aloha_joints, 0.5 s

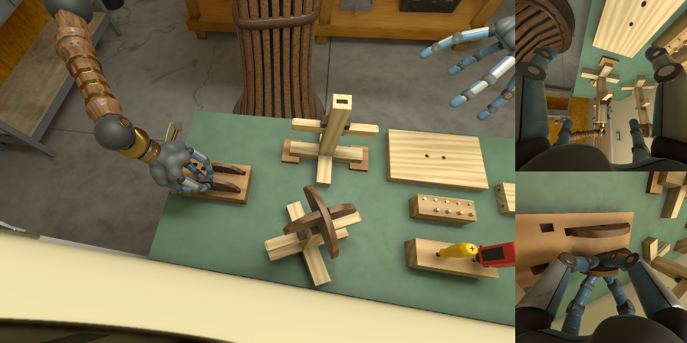R joints 61 60 -96 88 84 -65 -11, 704 -246 105, 9 49 -87, 81 47 36, 16, tips 0 -19 178, 18 -2 178, -2 17 178, -18 2 178. L joints 94 61 -86 109 -84 89 68, 530 442 268, 10 -57 -82, 60 69 -41, 195, tips 0 110 179, 110 0 178, 0 -110 178, -109 0 179. Torso joints 468. Base. Camera 990 -24 802, -41 -7 -91, 1 100 -8
[1.648, 1.063, -1.497, 1.894, -1.469, 1.556, 1.191, 1.00, 0.000, 0.110, 0.179, 0.110, 0.000, 0.178, 0.000, -0.110, 0.178, -0.109, 0.000, 0.179, 1.066, 1.047, -1.678, 1.534, 1.474, -1.132, -0.197, 0.08, 0.000, -0.019, 0.178, 0.018, -0.002, 0.178, -0.002, 0.017, 0.178, -0.018, 0.002, 0.178, 0.468, 0.000, 0.000, 0.000]

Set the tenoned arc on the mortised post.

[1.648, 1.063, -1.498, 1.894, -1.469, 1.556, 1.191, 1.00, 0.000, 0.110, 0.179, 0.110, 0.000, 0.179, 0.000, -0.110, 0.179, -0.109, 0.000, 0.179, 1.075, 1.079, -1.652, 1.584, 1.488, -1.165, -0.157, 0.00, 0.000, -0.009, 0.173, 0.005, 0.001, 0.172, 0.002, 0.004, 0.172, -0.007, -0.003, 0.172, 0.469, 0.000, 0.000, 0.000]
